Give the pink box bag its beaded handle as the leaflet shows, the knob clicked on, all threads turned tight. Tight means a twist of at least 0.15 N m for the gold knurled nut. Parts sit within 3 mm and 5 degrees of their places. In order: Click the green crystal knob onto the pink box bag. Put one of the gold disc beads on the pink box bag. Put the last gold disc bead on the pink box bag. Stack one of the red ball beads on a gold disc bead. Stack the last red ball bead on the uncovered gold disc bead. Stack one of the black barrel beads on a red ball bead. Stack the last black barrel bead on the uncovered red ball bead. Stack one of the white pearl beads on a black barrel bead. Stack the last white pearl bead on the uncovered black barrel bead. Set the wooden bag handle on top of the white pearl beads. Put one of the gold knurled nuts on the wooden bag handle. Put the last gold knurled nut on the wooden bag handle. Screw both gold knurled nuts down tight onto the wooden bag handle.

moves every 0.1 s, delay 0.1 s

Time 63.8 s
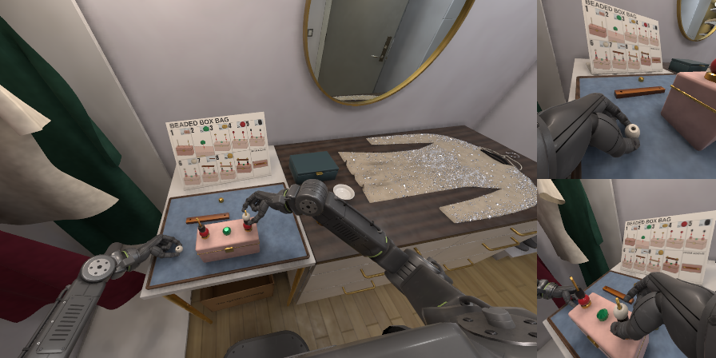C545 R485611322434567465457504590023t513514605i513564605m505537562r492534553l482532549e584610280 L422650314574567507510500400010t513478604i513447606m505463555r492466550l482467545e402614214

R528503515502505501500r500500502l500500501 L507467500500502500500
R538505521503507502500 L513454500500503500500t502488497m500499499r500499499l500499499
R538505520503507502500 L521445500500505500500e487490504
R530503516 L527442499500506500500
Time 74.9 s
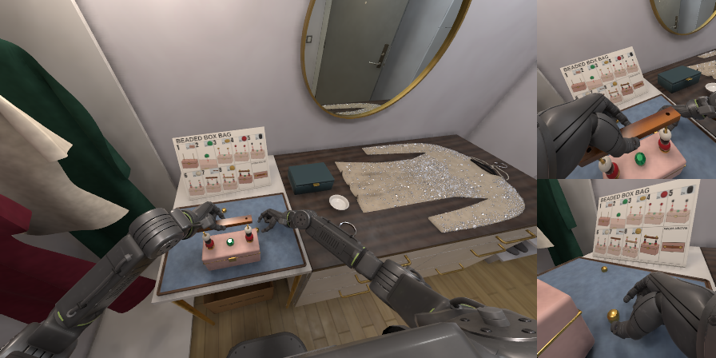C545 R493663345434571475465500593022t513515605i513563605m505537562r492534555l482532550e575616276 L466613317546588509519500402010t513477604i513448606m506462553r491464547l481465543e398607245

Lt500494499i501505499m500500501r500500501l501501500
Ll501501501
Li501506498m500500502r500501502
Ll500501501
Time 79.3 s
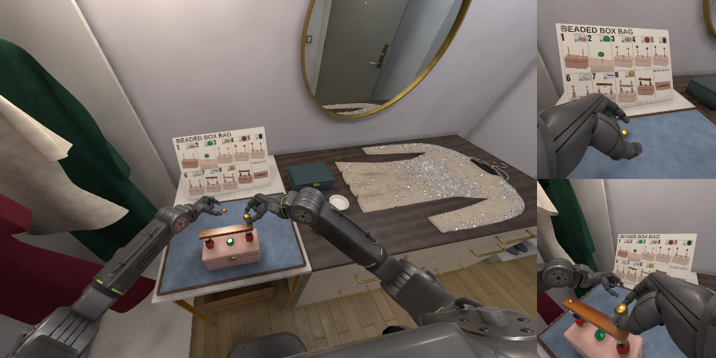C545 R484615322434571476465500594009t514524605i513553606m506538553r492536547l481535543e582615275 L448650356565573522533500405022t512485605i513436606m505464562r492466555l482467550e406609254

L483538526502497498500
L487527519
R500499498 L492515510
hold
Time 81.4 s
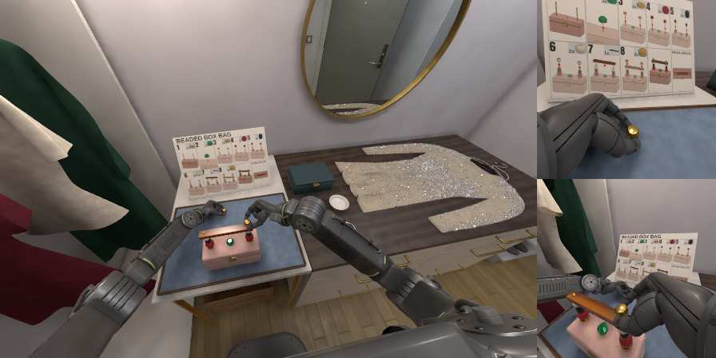C545 R484619322432570477465496594009t513523604i513553605m506537555r492536549l482535544e583616272 L447669367566571525535500406011t513479605i513447606m505464562r492466555l482467550e420609266

Lt500495499i501505498l501500499
Lt500490497i501509497m500500498r500500497l501500498
Lt500487496i502511496m500500497
Li501510497l501500498
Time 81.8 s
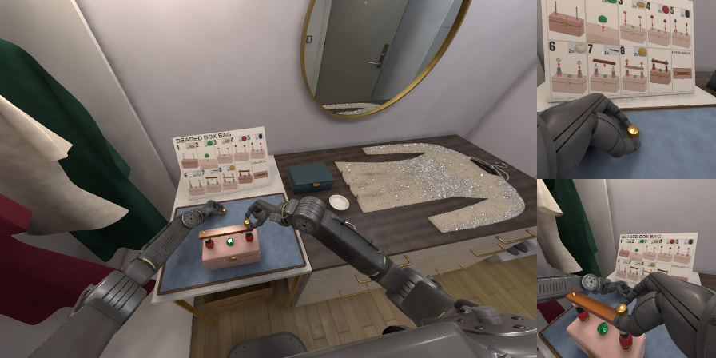C545 R484619321432570477465496594010t513523604i513553605m506537555r492536549l482535545e583616272 L447669367566571525535500406009t514478604i513448605m505463560r492466553l482467549e420609266

Li501512496m500500497r500500498l501500498
Lt499490498i501510497r500500498
Lt500489497i502512496m500500497r500500498l500500498
L500498498r500500498l500500498
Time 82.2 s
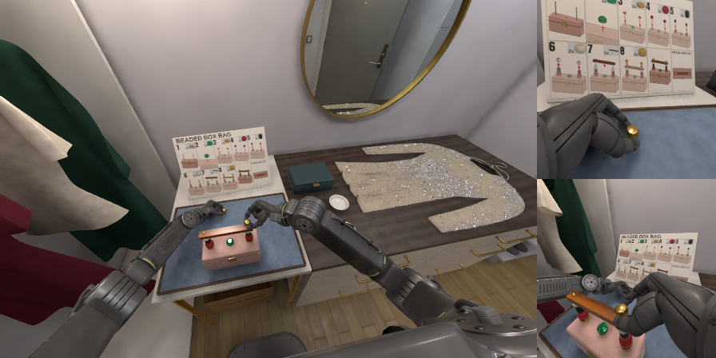C545 R484619321432570477465496594010t513523604i513553605m506537555r492536549l482535545e583616272 L447669367566571525535500406009t513477604i513449605m505463557r492466551l483467546e420609266

R500500499 L500492495m500500497r500500498l500500498
L501484489500501500500t500490498i501510497r499500498
R500501499 L502474474500503500500t501494499i501506498m500500498r499499498l500499499
R500501498 L504466460500505500500t501493499i501508498m500499499
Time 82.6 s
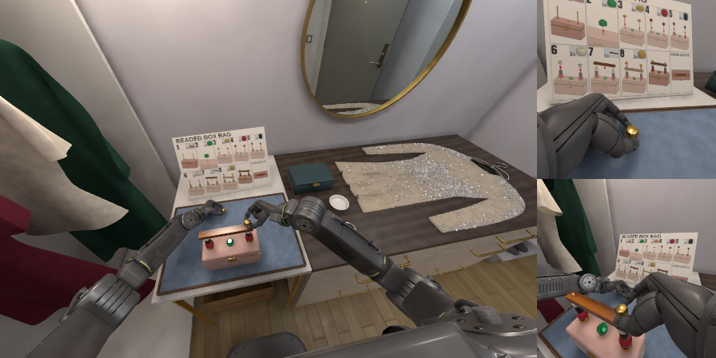C545 R484619321432570477465496594010t513523604i513553605m506537555r492536549l482535545e583616271 L447665364566571524534500406009t512478604i513448605m505463554r492466549l482467544e414608262

R500502498 L505458451500506500500t501491498i501509497m500499499
R500502498 L506451450500507499500t501490498i501510497r500499499l500499499
R500502499 L506447453500508499500t502489497i502511496
Rt501505500i500495499r500500501 L506445456500509499500t502488497i502512496r500499499
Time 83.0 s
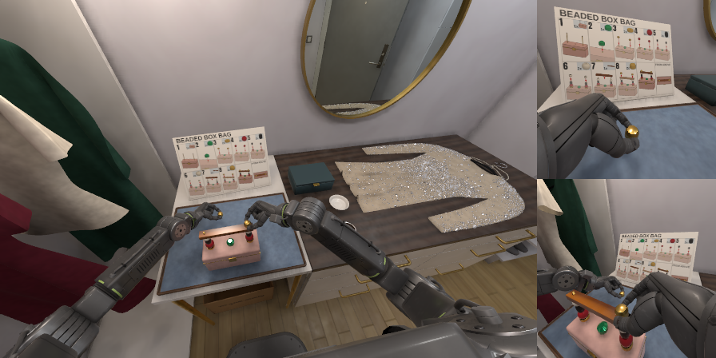C545 R484620321432570477465496593010t513523604i513553605m506537555r492536549l482535545e583616271 L449650348568571520528500404009t512478604i513449605m505462553r492465548l482466543e401608247

R500501500t500502500i500498500r500500501 L506444458500509500500m500500499r500499499l500499499e465476476
Rt500499500i500501500r500500499 L506443459500509500500
Rr500500499 L505443458500509499500
Rt500499500i500502500 L504444457499509499500
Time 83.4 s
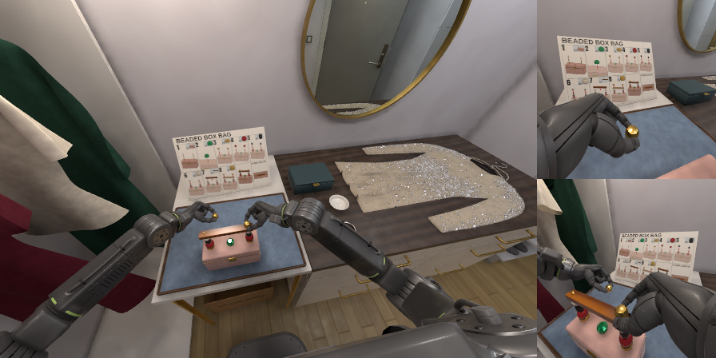C545 R484621321432570477465496594012t513521605i513554605m506537555r492535549l482535545e583616271 L451631334569571514519501402009t513477604i513449605m505462552r492464547l482465542e390600239

Rt500498500i500503500 L501450453499508499500
Rt500495500i500508500m500500501r500500501l500500501 L500457451499507499500
Rt500494500m500499503r500498503l500499502 L499472456
Rt500497500m500500504r500498503l500499503 L498485466500504499500
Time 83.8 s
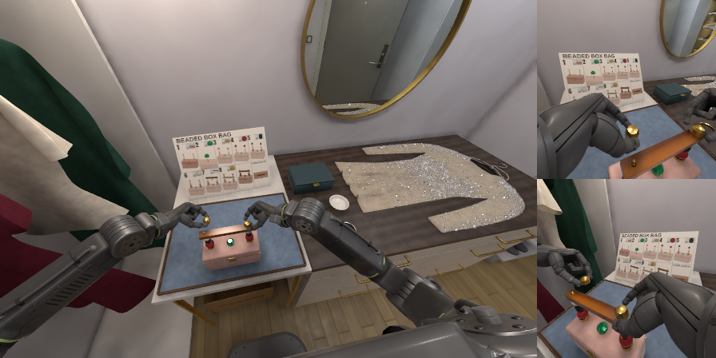C545 R484621321432570477465496594020t513517605i513560606m506537557r492535550l482534546e583616271 L451616319570571508512500401009t513477604i513449605m505462552r492464547l482465542e380589229

Rm500500505r500498503l500500502 L499495480500502500500
Rt500501500r500500502l500500501
Rr500500502l500500501 L501499497
Rr500501503l500499502 Lt501492498i501508498
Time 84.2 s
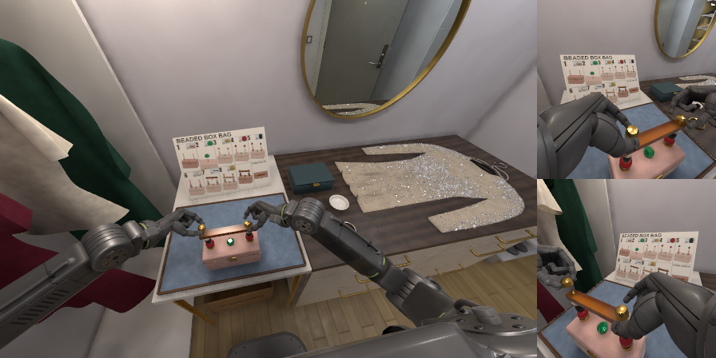C545 R484621322432570477465496594021t513516605i513562606m506537561r492533553l482534548e583616272 L450615314570571507510500401009t513477604i513449605m505462552r492464547l482465542e378585226

Rm500499501 Lt501495499i500505499m500500501r500500501l500500501
Li501505499m500500502r500500502l501501502
Lm500501503r500501502
Li501506498r500501502
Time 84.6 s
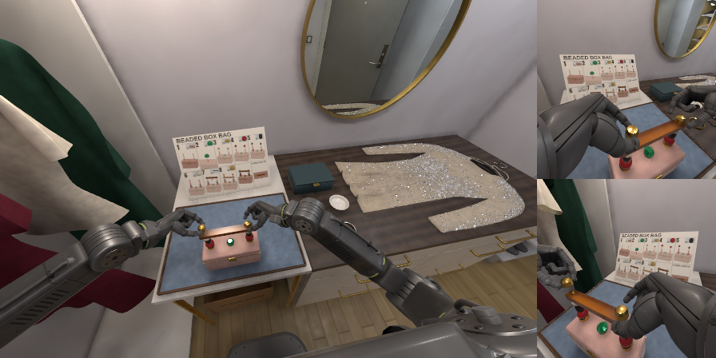C545 R484621322432570477465496594020t513516605i513562606m506536562r492534556l482533550e583616271 L450615314570571507510500400010t513477604i513448606m505463554r492464548l482466544e378585226

hold
hold
L500504499502500499500
L499508500503500499500
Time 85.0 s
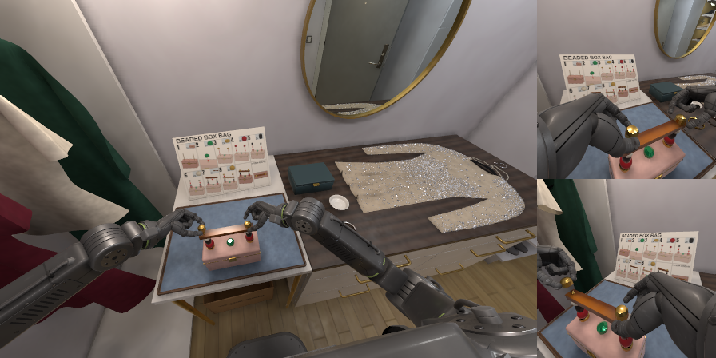C545 R484621322432570477465496594020t513516605i513562606m506536562r492534556l482533550e583616271 L450615314570571507510500400009t513478604i513448605m505463555r492465550l482466544e378585226

L499510500
L500508500
L501506499
L501504499
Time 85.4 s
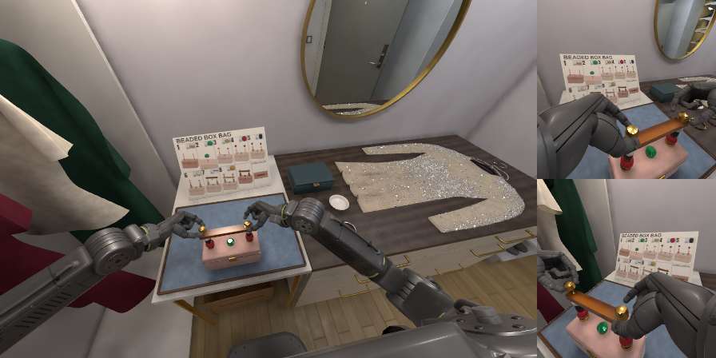C545 R484621322432570477465496594020t513516605i513562606m506536562r492534556l482533550e583616271 L450618314571570509510502401009t513478604i513448605m505463555r492465550l482466544e379586225

hold
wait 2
L501500499
hold
L501501499
